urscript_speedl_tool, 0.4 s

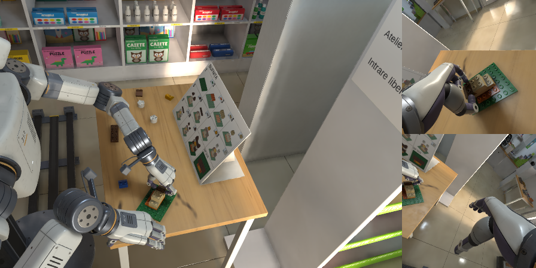R -66 768 357, 0 100 0, 97 0 25, 96, tips 15 -12 123, 21 106 124, 4 106 125, -13 107 122, -28 104 102. L -19 996 645, -1 100 1, -90 -1 43, 21, tips 17 -22 107, 17 -70 108, 6 -45 63, -10 -42 56, -22 -42 51. Base. Camera 1035, 9 72 68, 99 -12 0

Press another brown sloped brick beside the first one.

speedl(in_tool([0.000, 0.000, 0.000, 0.00, 0.00, 0.00]), a=5) # right
rq_move(0) # right
set_thumb([0.000, 0.000, 0.000]) # right
set_index([0.000, 0.000, 0.000]) # right
set_middle([0.000, 0.000, 0.000]) # right
set_ring([0.000, 0.000, 0.000]) # right
set_little([0.000, 0.000, 0.000]) # right
speedl(in_tool([-0.102, 0.092, -0.066, 0.00, 0.00, 0.28]), a=5) # left
rq_move(184) # left
set_thumb([-0.001, 0.000, 0.000]) # left
set_index([0.000, -0.006, -0.001]) # left
set_middle([0.000, 0.002, 0.020]) # left
set_ring([0.001, 0.003, 0.013]) # left
set_little([0.001, 0.007, 0.017]) # left
set_base([0.000, 0.000, 0.000])
